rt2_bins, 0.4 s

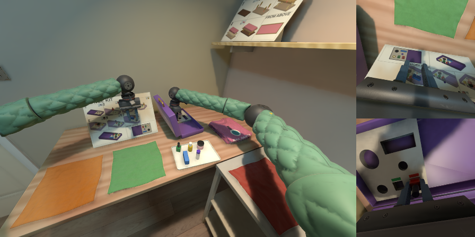R 924 -108 36, -1 0 -100, -96 -28 1, 24. L 796 164 151, 0 0 -100, -18 98 0, 32. Base. Camera 154 -12 541, 83 -13 -54, -15 -99 0

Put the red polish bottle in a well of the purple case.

0 128 128 126 128 128 128 255 128 128 128 128 128 128 180 128 128 128
